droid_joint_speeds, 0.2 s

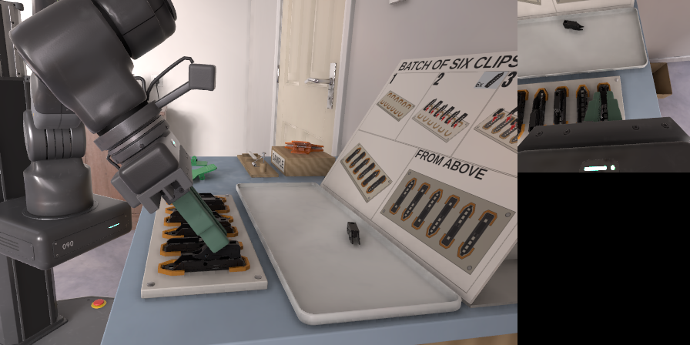R joints 28 45 60 36 64 -78, 665 -245 49, 46 36 -81, 61 -79 0, 10. Torso joints 289. Camera 867 -558 214, -42 87 -24, 89 44 4

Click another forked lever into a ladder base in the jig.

[0.00, 0.00, 0.03, 0.01, -0.02, -0.01, 1.00, 0.000]
